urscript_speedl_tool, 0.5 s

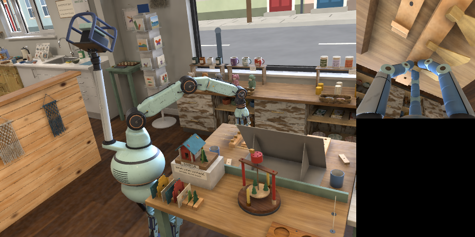R 303 942 1751, 2 100 -2, -83 3 55, 10, tips 0 -12 146, 13 6 147, -11 6 146. Base. Camera 987, -6 42 91, 99 14 0

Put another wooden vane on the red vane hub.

speedl(in_tool([0.005, -0.004, -0.059, -0.05, 0.00, 0.02]), a=5)
rq_move(255)
set_thumb([0.000, -0.002, 0.001])
set_index([0.000, 0.000, 0.000])
set_middle([0.003, 0.003, 0.000])
set_base([0.000, 0.000, 0.000])
